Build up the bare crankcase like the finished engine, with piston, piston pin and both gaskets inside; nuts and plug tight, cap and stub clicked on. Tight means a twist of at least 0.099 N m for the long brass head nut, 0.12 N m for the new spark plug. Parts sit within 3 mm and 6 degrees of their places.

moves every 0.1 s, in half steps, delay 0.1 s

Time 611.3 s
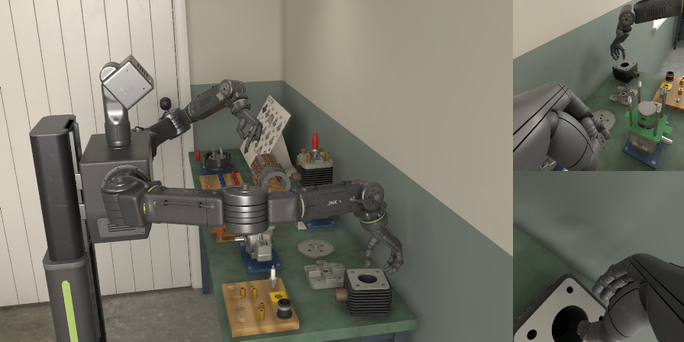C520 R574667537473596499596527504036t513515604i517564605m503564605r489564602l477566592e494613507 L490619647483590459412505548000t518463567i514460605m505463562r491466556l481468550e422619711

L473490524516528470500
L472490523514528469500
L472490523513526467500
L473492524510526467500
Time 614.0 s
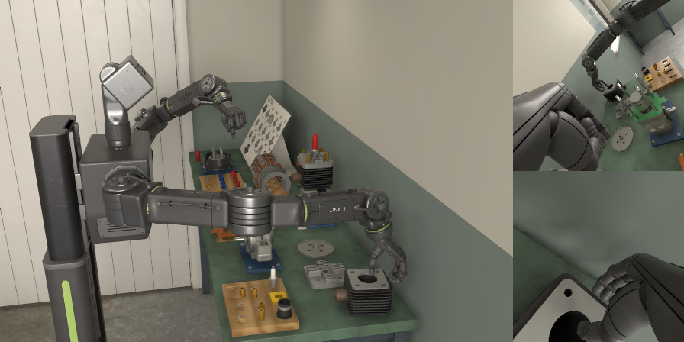C520 R575673536472596499596528502036t513515604i517564605m503564605r489564602l477566592e494617509 L480616658517595474449531580000t518463567i514460605m505463562r491466556l481468550e402617714

R499516499
R497508500
hold
R497500500
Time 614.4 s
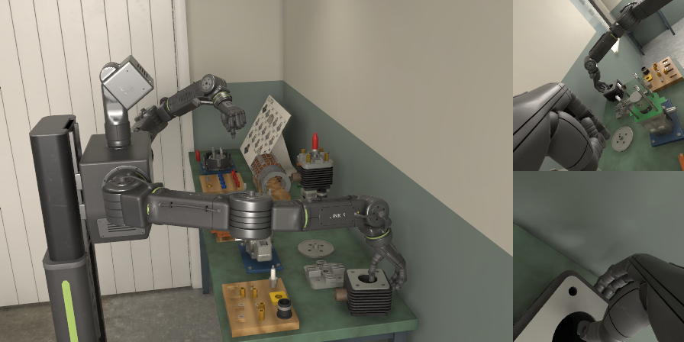C520 R575676536472596499596528502036t513515604i517564605m503564605r489564602l477566592e494618509 L480616658517595474449531580000t518463567i514460605m505463562r491466556l481468550e402617714

hold
Rt500502500i500498500m500498500r500497500l500498500
Rt500504500i500495500m500496500r500495500l500496500
Rm500496500r500495500
Rt500503500i500495500m500496500r500495500l500496500
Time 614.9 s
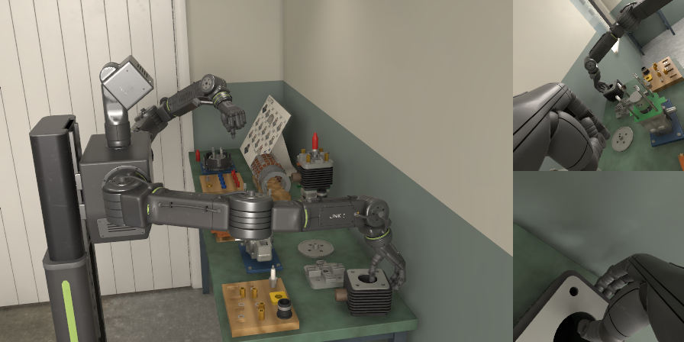C520 R575676536472596499596528502030t513518604i517561605m503561605r489560602l477563592e494618509 L480616658517595474449531580000t518463567i514460605m505463562r491466556l481468550e402617714

Rt500503500i500501500m500496500r500495500l500495500
Rt500503500m500501500r500499500
Rl500495500
Rt500503500l500495500
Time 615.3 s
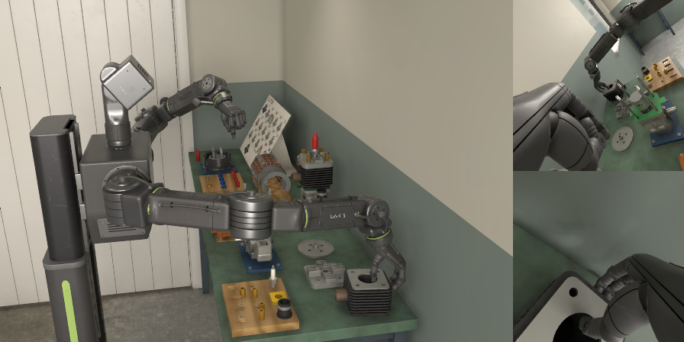C520 R575676536472596499596528502027t513521604i517561605m503561605r489559603l476558592e494618509 L480616658517595474449531580000t518463567i514460605m505463562r491466556l481468550e402617714

Rt500503500l500494500
Rl500498500
Rt499501500l501500500
Rt502521493i500488497m500494498r500496499l501503499
Rt505540478i500476492m501488496r501493498
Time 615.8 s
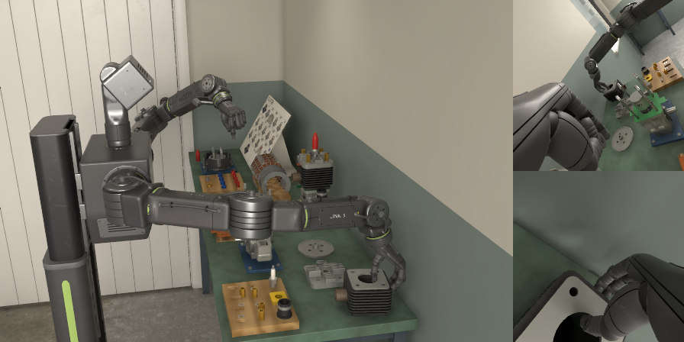C520 R575676536472596499596528502024t513524604i517560605m503561605r489559603l477556592e494618509 L480616658517595474449531580000t518463567i514460605m505463562r491466556l481468550e402617714

Rt509549462i499469487m501483494r501490497
Rl500497500
R499494499t509548462i498469486m500483494
R497490500
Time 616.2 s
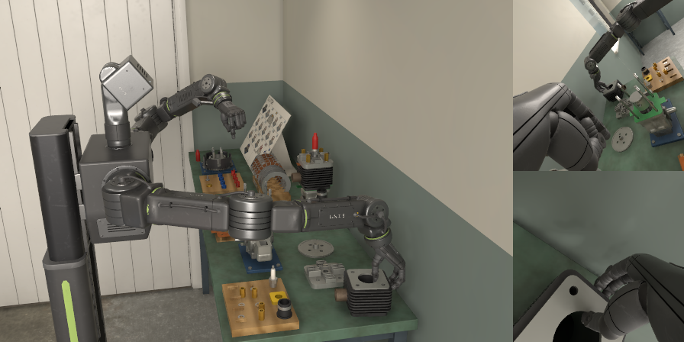C520 R575676536473596499596527502020t514526604i519558605m504559605r490558602l477556592e494618509 L480616658517595474449531580000t518463567i514460605m505463562r491466556l481468550e402617714

R497484500t508548461l500497500 L497500500
R497474500l500498500
R497458500l501500500
R497448500i499468485m501483493l501502500
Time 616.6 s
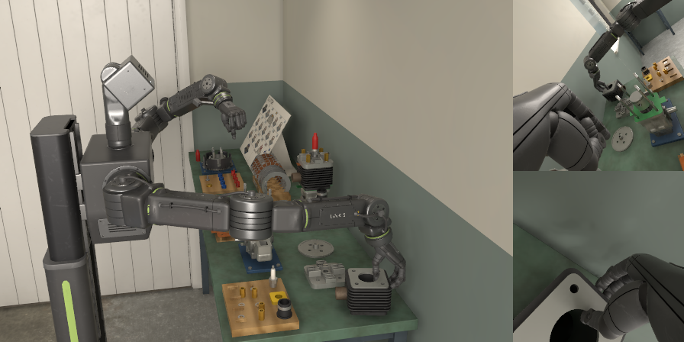C520 R575674536473596499596527502020t516527604i517560605m503559605r490556602l477554592e494617508 L480616658517595474449531580000t518463567i514460605m505463562r491466556l481468550e402617714

R494454500
R496464499l499499500
hold
R497484500
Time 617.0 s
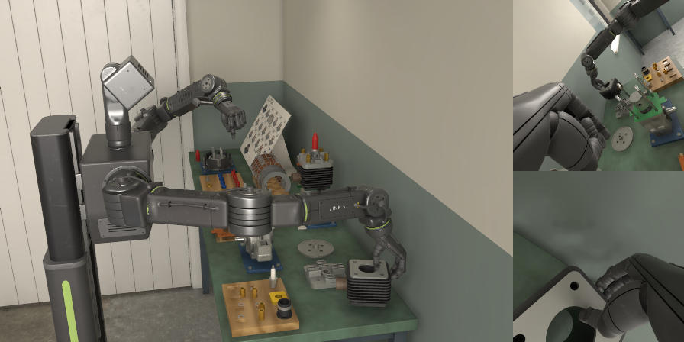C520 R575669536473596499596527502019t517527604i517560605m503558605r490555601l477554592e494615508 L480616658517595474449531580000t518463567i514460605m505463562r491466556l481468550e402617714

Rt504547462l500501500
R494484503
R489454509503498503500
R479422518503496503500e493464499
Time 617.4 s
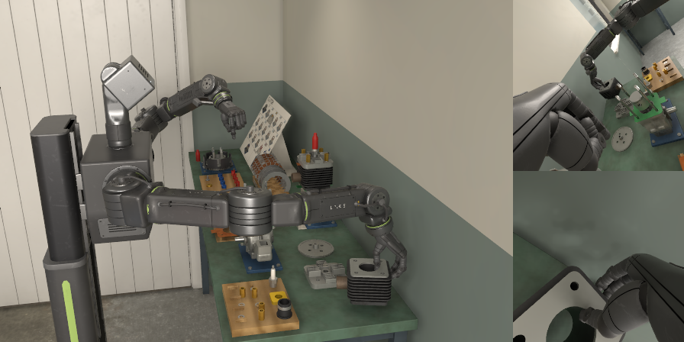C520 R575667537473596499596527502020t517527604i517560605m503559605r490555601l477555592e494614508 L480616658517595474449531580000t518463567i514460605m505463562r491466556l481468550e402617714

R459398538503494503500t504547462r500494499l500498500e490450490
R441394557501492504500e484440487
R427400571503490506500e480426492
R422408578503490506500t504547462r501493498l500502500e477422497
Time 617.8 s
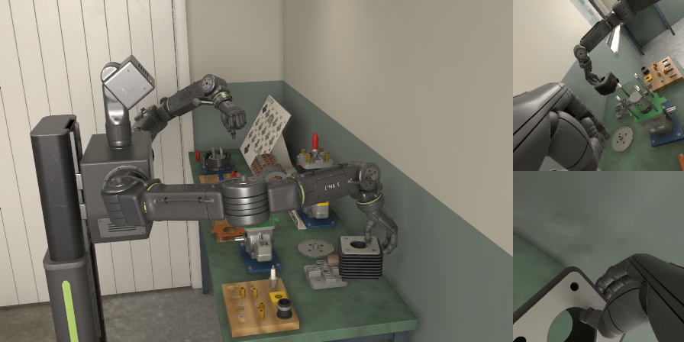C520 R567651545473596499596527507020t516527604i518560605m503559605r489556602l477553592e491604504 L480616658517595474449531580000t518463567i514460605m505463562r491466556l481468550e401617714

R420414581504490504500e477418506
R418416582504490504500e476418513
R417418584504490504500t503547462l500499500e476424518
R415418582503490506500l500497500e479432524
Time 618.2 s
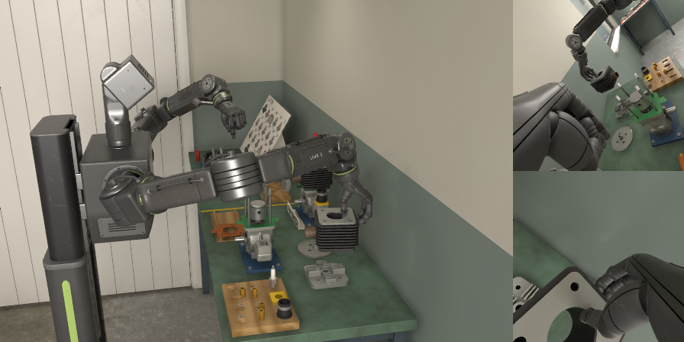C520 R553638559473596499595527513020t516527604i518560605m503559605r490556602l477556592e486590504 L480616658517595474449531580000t518463567i514460605m505463562r491466556l481468550e402617714

R418418582503490506500e477432531
R418416582503490506500l500501500e477436534
R418416582503490506500e473430541
R417416584503490506500e473436544
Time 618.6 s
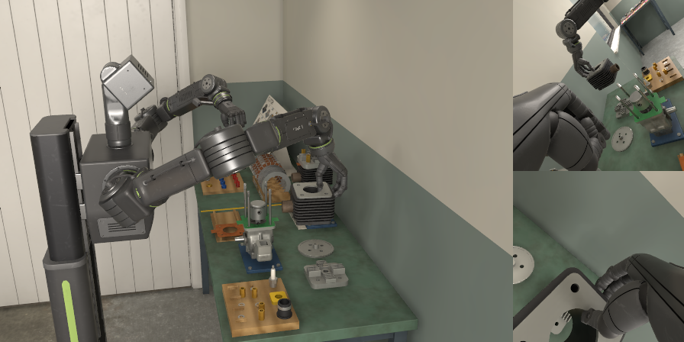C520 R539625573472596499594528519020t514527604i518559605m503559605r490557602l477555592e482579508 L480616658517595474449531580000t518463567i514460605m505463562r491466556l481468550e402617714

R418418582504490504500e469434548
R418418582504490504500l500498500e468440552
R418418582504490504500e468444555
R418420582501490504500e462444561
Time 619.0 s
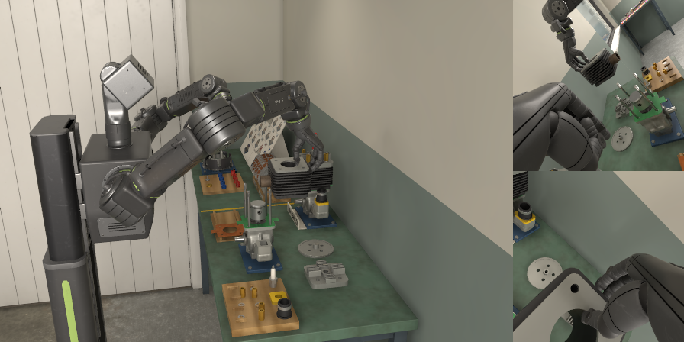C520 R525613587471596499592528525020t514527604i518559605m503559605r490557602l477554592e476567516 L480616659517595474449531580000t518463567i514460605m505463562r491466556l481468550e402617714

R415428585503490506500l500501500e465450561
R415444585503490506500e472462559
R425490575504490504500e487482544
R442538558503492503500e501498530
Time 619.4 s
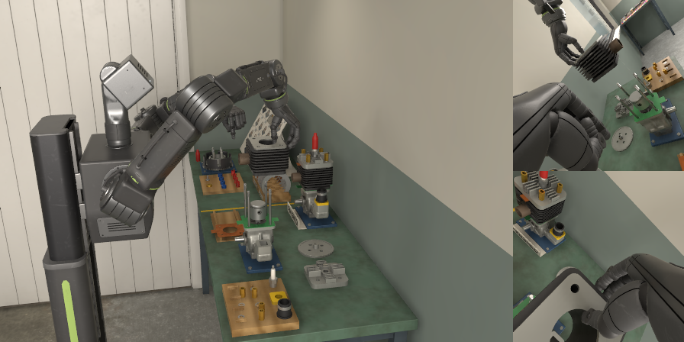C520 R511604601470595498590529531020t514527604i518559605m503559605r490557602l477555592e470560525 L479616659517595474449531580000t518463567i514460605m505463562r491466556l481468550e402617714

R465572533e514510517
R484576513501498504500t504547463m502482492l500499500e524520504
R494552500e523520500
R497524497
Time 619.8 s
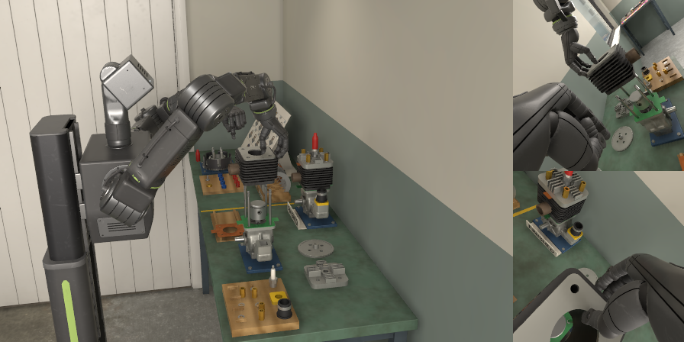C520 R506617606470595498590529534020t513527604i518559605m504559605r490558602l477555592e472562527 L480616659517595474449531580000t518463567i514460605m505463562r491466556l481468550e402617714

hold
hold
hold
R500492497494506500500
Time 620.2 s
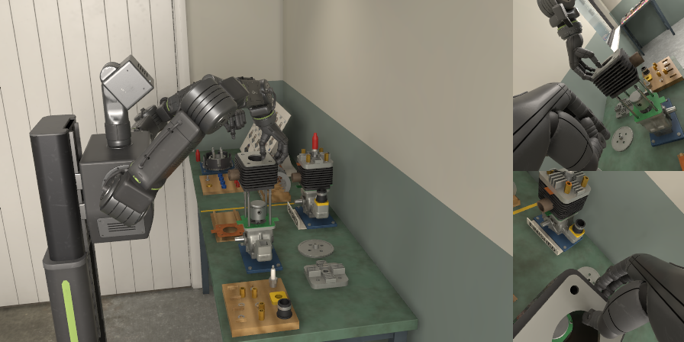C520 R506619606470595499590529534020t513527604i518559605m505559605r490558602l477555592e473562527 L479616659517595474449531580000t518463567i514460605m505463562r491466556l481468550e402617714

R503492497487514499500
R501492499482518496500
R499492499482518496500
R497496500489512497500
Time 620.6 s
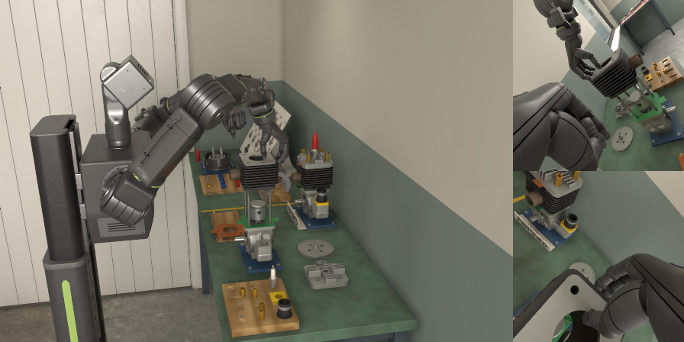C520 R507619606472596493593529523020t513527604i518559605m505559605r490558602l477555592e471560532 L480616659517595474449531580000t518463567i514460605m505463562r491466556l481468550e402617714

R497498497
R499502496499502501500
R499504496
R499506496
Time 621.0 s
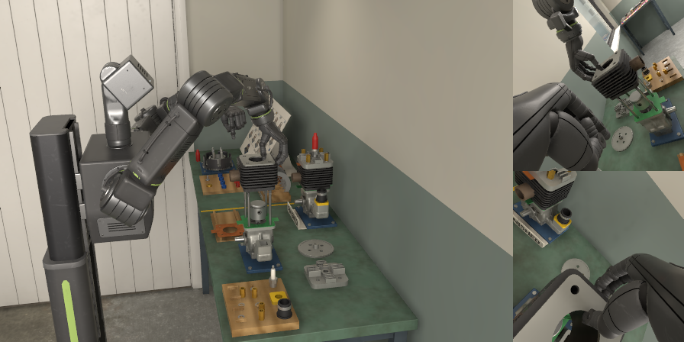C520 R507620606473596492594528520020t513527604i518559605m505559605r490558602l477555592e470560533 L480616659517595474449531580000t518463567i514460605m505463562r491466556l481468550e402617714

R497506497m499482492l501499499
hold
hold
Rt506547463l501498500
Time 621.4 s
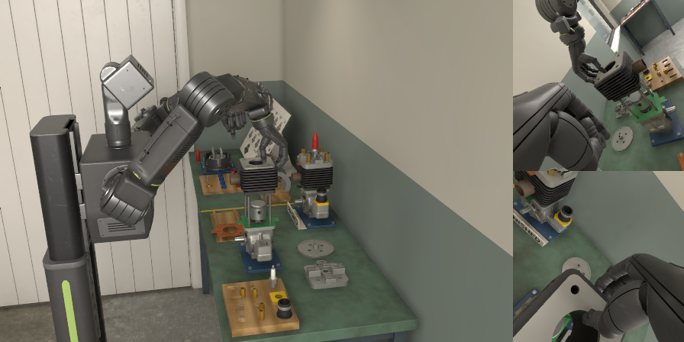C520 R507622606473596491594528520020t513527604i518559605m503559605r490558602l478555591e471560533 L480616659517595474449531580000t518463567i514460605m505463562r491466556l481468550e402617714

hold
hold
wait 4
R499504496
R499518496
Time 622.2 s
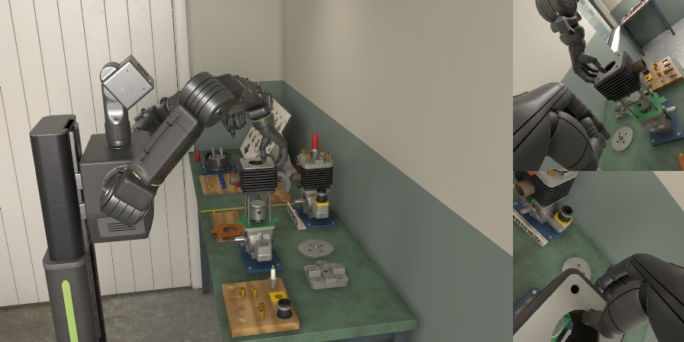C520 R507622606473596491594528520020t513527604i518559605m503559605r490557602l478554591e471560533 L480616659517595474449531580000t518463567i514460605m505463562r491466556l481468550e402617714

R499530496
R497534497l499499500
R497532497e521518504
R499524499e523520500
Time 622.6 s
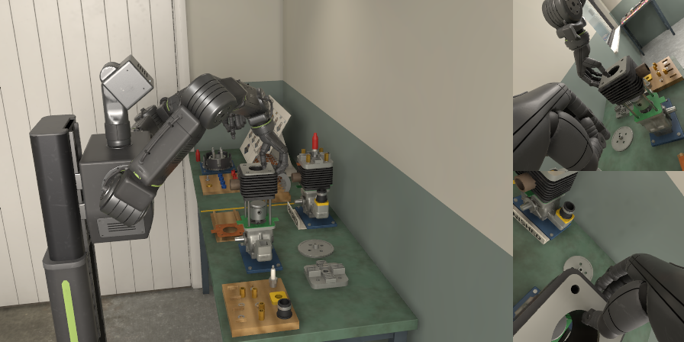C520 R507628606473596491594528520020t513527604i518559605m503559605r490557602l478554592e473562534 L480616659517595474449531580000t518463567i514460605m505463562r491466556l481468550e402617714

R499516496l500501500
R499512496
R497508497
R497512497l499498500
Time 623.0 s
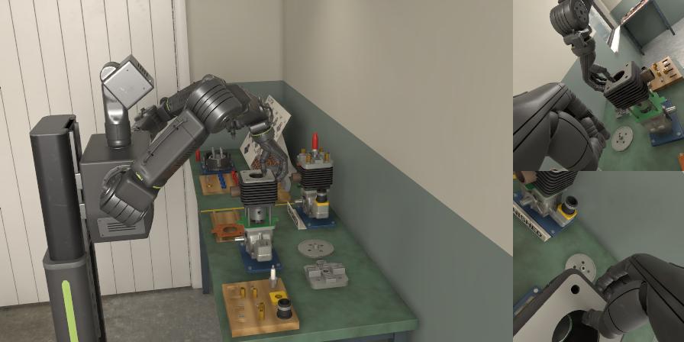C520 R507632606473596492594528520020t513527604i518559605m503559605r490557602l478555592e475564533 L479616659517595474449531580000t518463567i514460605m505463562r491466556l481468550e402617714

R499518499e517520503
R499528499e528530500
R497540497l500501500e531534500
R499548496e533536501
